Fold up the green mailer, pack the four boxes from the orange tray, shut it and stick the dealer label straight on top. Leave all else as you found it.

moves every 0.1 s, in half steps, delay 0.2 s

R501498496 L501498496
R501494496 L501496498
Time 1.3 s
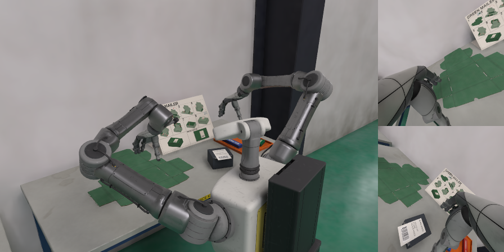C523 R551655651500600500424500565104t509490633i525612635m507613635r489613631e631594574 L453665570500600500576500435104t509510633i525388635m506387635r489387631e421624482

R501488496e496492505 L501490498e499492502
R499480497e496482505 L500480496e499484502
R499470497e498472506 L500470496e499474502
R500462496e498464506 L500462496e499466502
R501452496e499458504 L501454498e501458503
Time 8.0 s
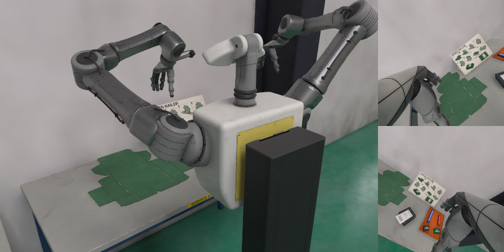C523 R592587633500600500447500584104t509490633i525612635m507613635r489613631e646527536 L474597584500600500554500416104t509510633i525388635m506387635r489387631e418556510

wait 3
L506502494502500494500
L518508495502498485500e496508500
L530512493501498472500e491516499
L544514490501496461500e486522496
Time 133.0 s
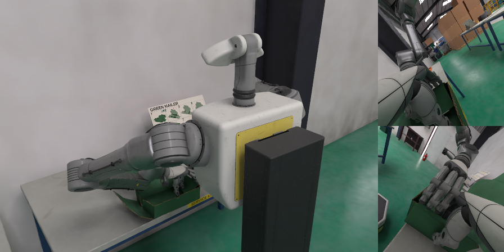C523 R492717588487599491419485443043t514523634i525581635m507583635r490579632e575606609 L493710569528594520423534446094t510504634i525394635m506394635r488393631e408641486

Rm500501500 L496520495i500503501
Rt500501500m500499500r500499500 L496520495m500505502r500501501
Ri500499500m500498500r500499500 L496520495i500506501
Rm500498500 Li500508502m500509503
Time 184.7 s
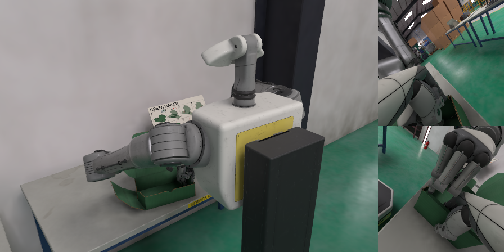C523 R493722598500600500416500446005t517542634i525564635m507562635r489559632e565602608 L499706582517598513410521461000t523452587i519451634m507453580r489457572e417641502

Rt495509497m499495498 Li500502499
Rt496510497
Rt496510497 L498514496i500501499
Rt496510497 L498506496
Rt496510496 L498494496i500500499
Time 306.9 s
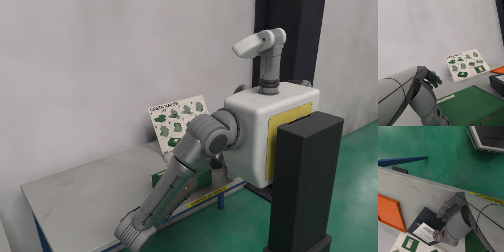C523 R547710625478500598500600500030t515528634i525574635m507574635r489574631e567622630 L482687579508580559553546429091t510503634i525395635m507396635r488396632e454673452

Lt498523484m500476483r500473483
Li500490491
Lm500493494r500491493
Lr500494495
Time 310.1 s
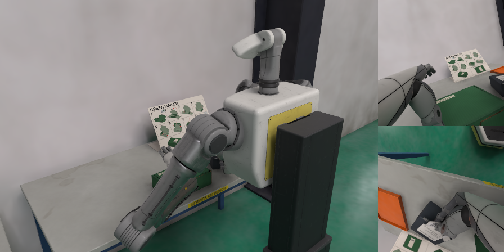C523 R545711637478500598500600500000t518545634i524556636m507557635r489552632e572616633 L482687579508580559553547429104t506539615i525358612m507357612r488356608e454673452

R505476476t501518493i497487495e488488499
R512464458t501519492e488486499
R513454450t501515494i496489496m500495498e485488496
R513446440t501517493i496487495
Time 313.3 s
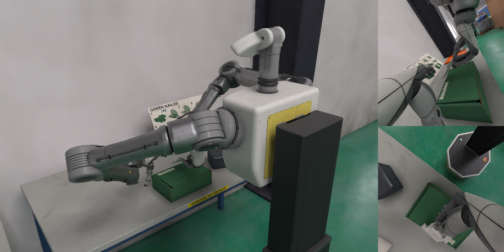C523 R495691601447545572527590465000t518545634i525555636m506555635r489551632e551592625 L457695579519594527460533414104t506539615i525358612m507357612r488356608e418616470

Rt498512496 L480514500490528510500
Rt498512496
Rt498513495
Rt498513495 L502500497499500502500
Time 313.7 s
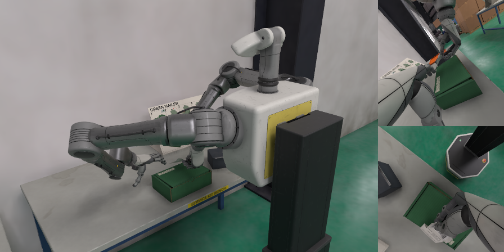C523 R495691601446545571527589464000t518545634i525555636m506556635r489551632e551592625 L450700579515598516434522428104t506539615i525358612m507357612r488356608e416606484

Rt498513495
Rt497512495
R504498501t497512495
R506498502t497512495 L504498501
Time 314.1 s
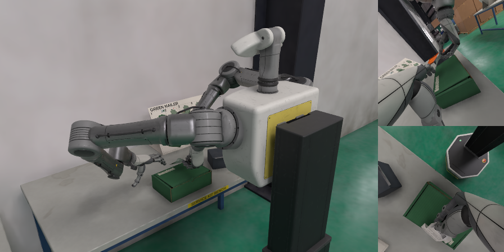C523 R495691601446545571527589464000t518545634i525555636m506556635r489551632e551592625 L450700579514598515433521428104t506539615i525358612m507357612r488356608e417606485

R504498501t497513495
Rt497513495
Rt497513495
Rt497513495
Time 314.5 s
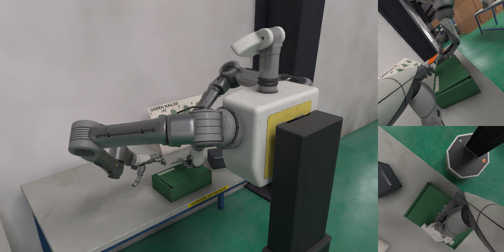C523 R495691602446545571527589464000t518545634i525555636m506556635r489551632e551592625 L450700579514598515433521428104t506539615i525358612m507357612r488356608e417606486

R506508495t497513495 L514504508
R511524488t497513495 L531512521
R514532485t497513495 L546518532
R514532485t497512495 L549520535
R513526490t497512495 L549520535
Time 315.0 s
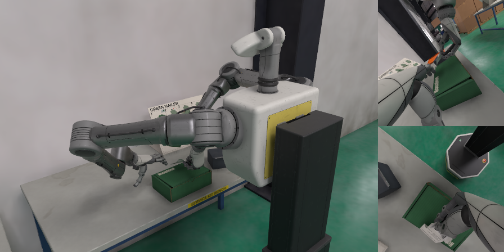C523 R496693600446545571527589464000t518545634i525555636m506556635r489551632e551594625 L452701581514598515434521428104t506539615i525358612m507357612r488356608e417607488

R510524490t496512495i498491496 L549518535
R509518492t496513495 L550518533
R506516492t496513496 L550518533
R505510496t496512496 L545524530
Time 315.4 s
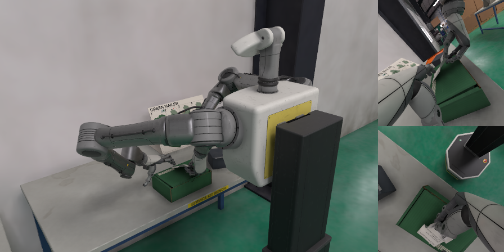C523 R497699598446545571527589464000t518544634i525555636m506556635r489551632e550599624 L462706588514598515433520428104t506539615i525358612m507357612r488356608e419612496

Rt496512496e497500498 L540530523
Rt496512495 L529534512
Rt496514494i498489496m500497498 L515530504
Rt496512495i498491496 L506526499
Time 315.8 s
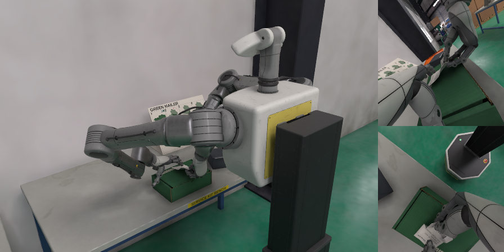C523 R498701597446545571527589464000t518545634i525555636m506555635r489551632e549601623 L471711594514598515433520428104t506539615i525358612m507357612r488356608e423618503

Rt496512496m500498499 L504522501
Rt496513496i498492497 L503516500
Rt496512496 L503512500
Rt496512495m500497498
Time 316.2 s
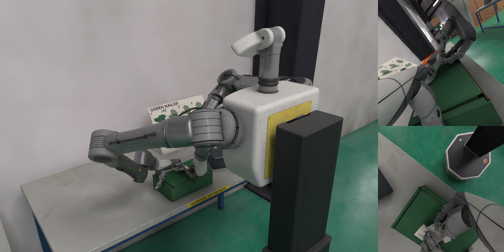C523 R498701597446545571528589464000t518544634i525555635m507556635r489551632e549601623 L472716595514598515434521428104t506540614i524356610m507357612r488356608e424622504

Rt496512495m500496498 Li501503503m499501501
Rt496512495 Li501504503
Rt498506498i499497498m500498499 Li501504504
R502494501t500499500i500501500m500501500 Li500505504m499502502
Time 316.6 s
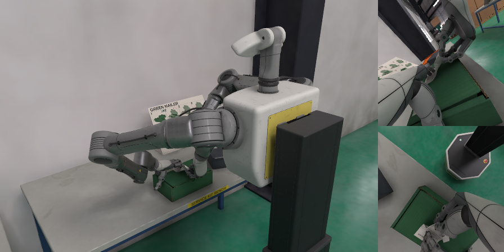C523 R498701597446545571528589464000t518544634i526554636m507556635r489551632e549601623 L472717595514598515434521428104t506540614i525355610m507356611r488356608e425623504

R500492503r500501500
R500490503 Li500506504
R500492503i500501500r500501500 Li500506504
R500492503m499500500r500501500 Li500506505m499503502
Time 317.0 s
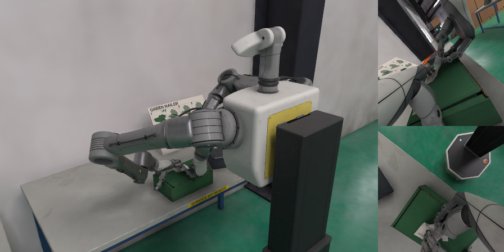C523 R498701598446545571528589464000t517543634i526556636m507558636r489551632e549601623 L472717595515598516434521428104t506540614i525356610m507356612r488356608e425624504

R500492503t499497500i500504500m500504500r500504500
R502492501t499494500i500507499m500505499r500505500 Li500506505
R502492501t499495500i500507499r500506500 Li500507505
R502492501i499505499m500501500r500506500
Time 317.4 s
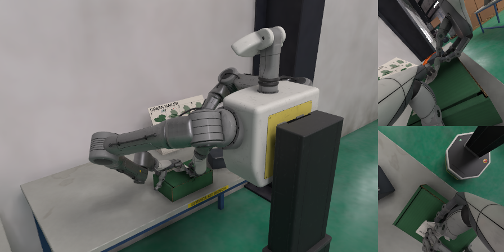C523 R497700598446545571527589464000t517542634i526558636m506559636r489553632e550599624 L472717595515598516434522428104t506540614i525356611m506356612r488356608e425624504

R500492503t500497500i498504498m500502500r500508500
R500492503i498503499 Lm500503501
R500492503t499495500i498504499m500505500r500507500 Li499507505
R502492501t499493500i498506499m500507500r500508500 Li499508505
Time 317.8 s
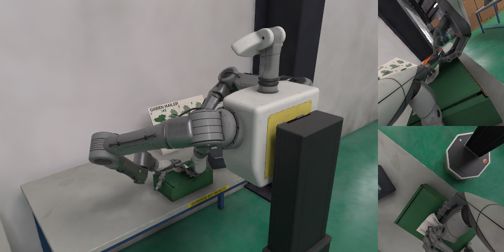C523 R497698599446545571527589464012t516537634i526567635m507564635r489561632e550598624 L472717595515598516434522429104t506540614i525356611m506357612r488356608e425624503

R502494501t498490500i499509499m500510500r500510500
Rt498491500i499510499m500509500r500510500 Lm500503502
R503498500t499495500i501507501
Ri501500501
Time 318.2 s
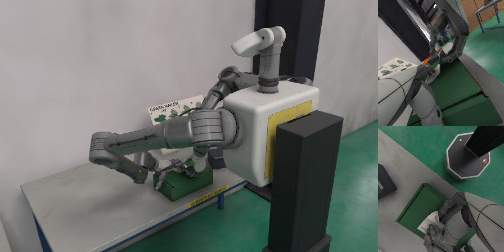C523 R497697599446545571527589464027t515530634i523574634m507571635r488571632e550597624 L472717595515598516434522429104t506540614i525357611m506357612r488356608e425624504

Ri502497502
Ri501496501 Li500505504
hold
Li500504503m500502501
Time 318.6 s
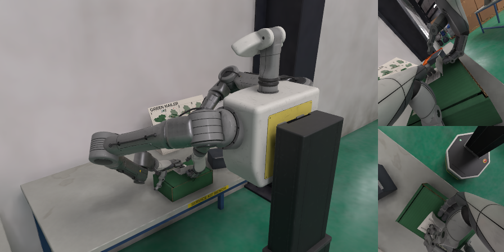C523 R497697599446545571527589464037t514525634i524579635m507577635r488578632e550597624 L472717595515598516434522428104t506540614i525359613m506358612r488356608e425624504

hold
R508498493
R514498478 Li500504503m500501502
R521496469e489504492
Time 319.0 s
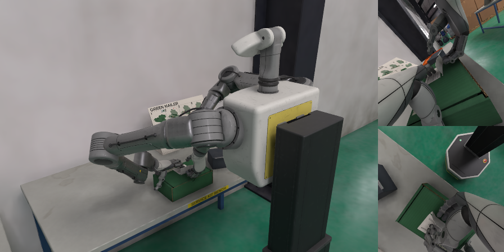C523 R497697599446545571527589464036t514525634i525577635m507577635r488578632e550597624 L472717595515598516434522428104t506540614i525359613m506358612r488356608e425624504

R524496468e487502490 Li500503502
R533492477
R544486486t500499500m500501500 Lm500502501
R563476510500498500500i500501500r500501500 Li500503502
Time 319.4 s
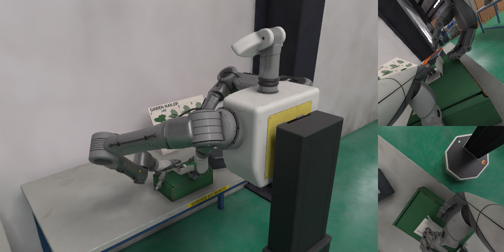C523 R500696594446545571527589464036t514525634i525577635m507577635r488578632e548598623 L472717595515598516434522428104t506539614i525359613m506357613r488356608e425624503

R584466541500492500500e567456544
R596462566500482500500t499496500i500504500m500504500r500504500e599432555 Li500502502
R596466576500468500500t500499500i500501500m500501500r500501500e622422555
R589474581500458500500t499497500i500503500m500503500r500503500e636420546 Li500502501
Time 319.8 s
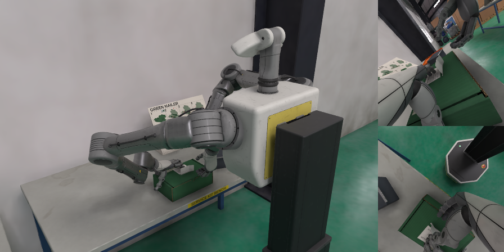C523 R511692595444545569528589465038t514524634i525578635m507578635r488578632e555594628 L472717595515598516434522428104t506539614i525359612m506357612r488356608e425624504

R587478584500456500500t500499500i500501500r500501500e650424534
R586482588501456498500t499496500i500504500m500504500r500503500e675438525
R586488591501456498500t499494500i500506500m500506500r500506500e688452510 Lm500502501
R567492571500466500500t499491500i500509500m500509500r500509500e641466497 Li500501501
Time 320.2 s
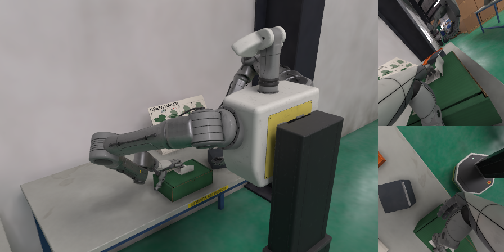C523 R529686611427545552536589473044t514521634i525581636m507581635r488581632e583578638 L472717595515598516434522428104t506540614i525358612m507357612r488356608e425624503

R533496535t499492500i500508500r500508500e565482494
hold
R497500498501500498500 Lt500499501
hold
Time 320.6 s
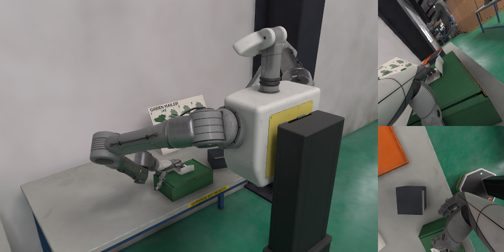C523 R542684624417545534541589482060t512513634i525589636m507589635r488590632e611571638 L473717595514598516434521428104t506539614i525358612m506357612r488356608e425624503

L502498497
L505486494
L511482483m500503502
L517486471m500501500
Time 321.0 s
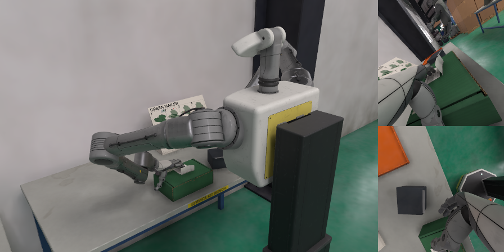C523 R541685624418545534542589482064t512511634i525591636m507590635r488591632e611571638 L472717595515598516434522428104t506539615i525357612m507357612r488356608e425624504

L523494463t500500499i500499499m500499499
L525496461m500498499
L524498465
L523498470t500501499
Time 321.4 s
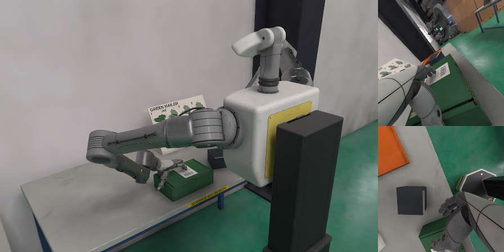C523 R541685624418545534542589482064t512511634i525591636m507590635r488591632e611571638 L475715590514598515434521428104t506539615i525359613m506359613r488356608e423622501

L519500475
L515502481
L510506487
L506514492
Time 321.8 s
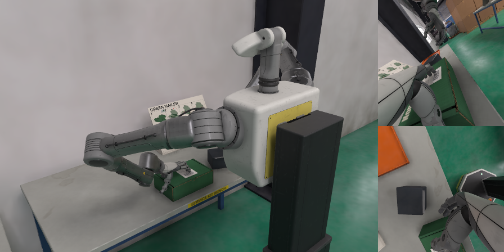C523 R541685624418545534542589482064t512511634i525591636m507590635r488591632e611571638 L480715584514598515434521428104t506538615i525358612m507357612r488356608e422622497

L502514497
L501508498
hold
hold
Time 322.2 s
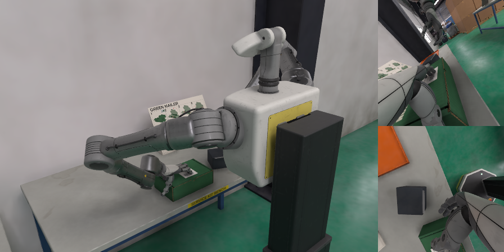C523 R541685624418545534542589482064t512511634i525591636m507590635r488591632e611571638 L481717583514598515433521428104t506538615i525358612m507357612r488356608e422624495

L501500498
L498486496m500502501
L493474492
L481476483
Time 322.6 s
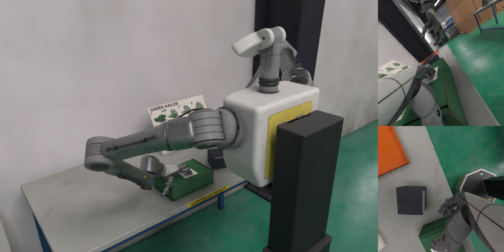C523 R541685624418545534542589482064t512511634i525591636m507590635r488591632e611571638 L481717583515598516434521428104t506539615i525358611m506356611r488356608e422625495

L471494475m500499500
L477514480m500499500
R500498497 L492524491
L501506498
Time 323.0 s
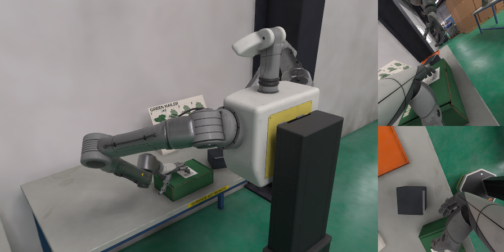C523 R541685624418545534542589482064t512511634i525591636m507590635r488591632e611571638 L478714580514598515433521428104t506538615i525358612m506358612r488356608e421621492

L505478504
L525476517
L547488531
L551498536
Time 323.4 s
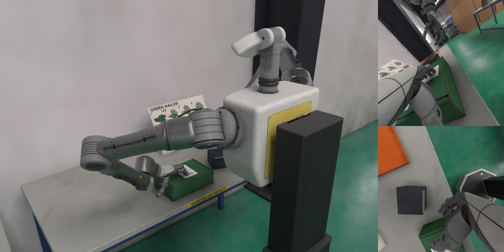C523 R541685624418545534542589482064t512511634i525591636m507590635r488591632e611571638 L476715579514598515434521428104t506538615i525358612m506357612r488356608e421621491

L541502532
L525516517
L509524504
L502506497
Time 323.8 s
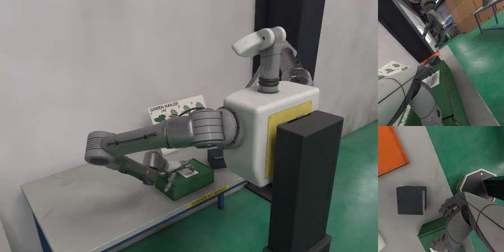C523 R541685624418545534542589482064t512511634i525591636m507590635r488591632e611571638 L485714586514598515433520428104t506539614i525358612m506357612r488356608e423622500

L499480502
L482478527
L464488551
L459496557
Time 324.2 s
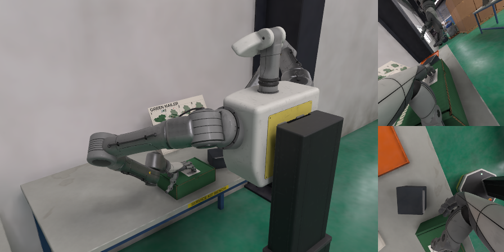C523 R541685624418545534542589482064t512511634i525591636m507590635r488591632e611571638 L486715587514598515433520428104t506539615i525358612m506357612r488356608e424623501

L466502547
L479514527
L494524508
L501506498
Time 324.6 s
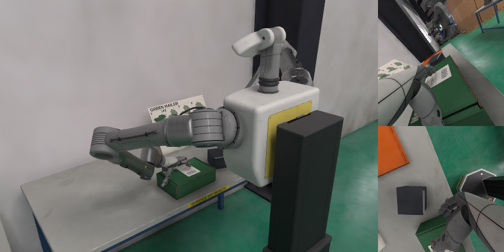C523 R541685624418545534542589482064t512511634i525591636m507590635r488591632e611571638 L479714597514598515433520428104t506539615i525358612m506357612r488356608e425621508

L499482494
L478476483
L460488467
L455498463
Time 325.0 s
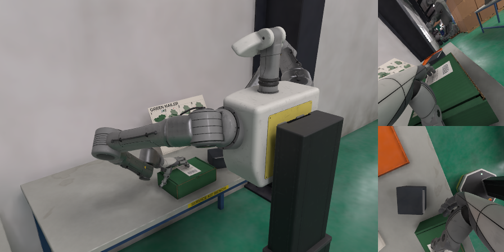C523 R541685624418545534542589482064t512511634i525591636m507590635r488591632e611571638 L478715598514598515433520428104t506539615i525358612m506357612r488356608e426622508

L464504468
L479516481
L493524492
L500502497
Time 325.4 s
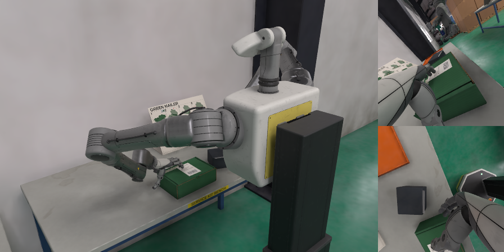C523 R541684624418545534542589482064t512511634i525591636m507590635r488591632e611571638 L470714592514598515434521428104t506539615i525358612m506357612r488356608e423620501

L496468495
L473442477
L446434456
L429436441
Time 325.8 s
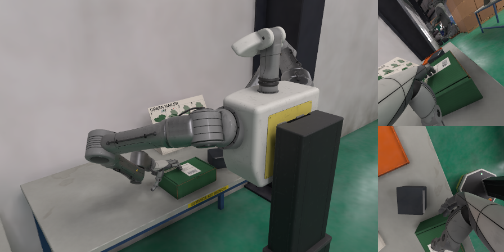C523 R541685624418545534542589482064t512511634i525591636m507590635r488591632e611571638 L468714591514598515433521428104t506539615i525358612m506357612r488356608e422620500

L426446436
L424454432
L421460429
L417470424
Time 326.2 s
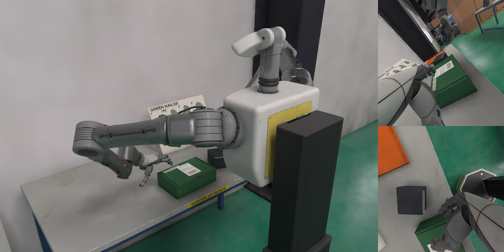C523 R541684624418545534542589482064t512511634i525591636m507590635r488591632e611571638 L456701581514598516434521428104t506539615i525358612m506357612r488356608e417607488

L420480424
L449490448
L480496480
L500500497
